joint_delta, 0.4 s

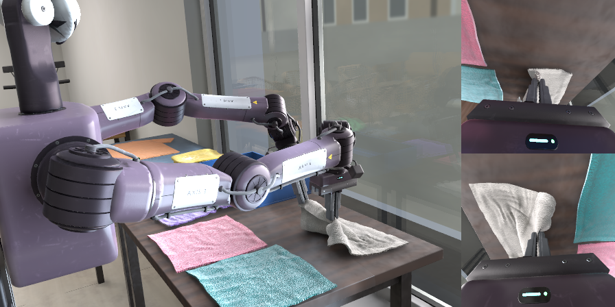R joints 73 -15 4 22 -41 -95 -36, 682 -7 88, 0 9 -100, -100 -1 0, 4. L joints 100 9 -131 34 -54 54 48, 695 137 84, 3 -37 -93, 100 9 0, 4. Torso joints 651. Base. Camera -5 -877 544, 42 87 -25, 89 -45 -8

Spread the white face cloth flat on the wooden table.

R500500500501500499501496 L503508509514496489499498 B500500500
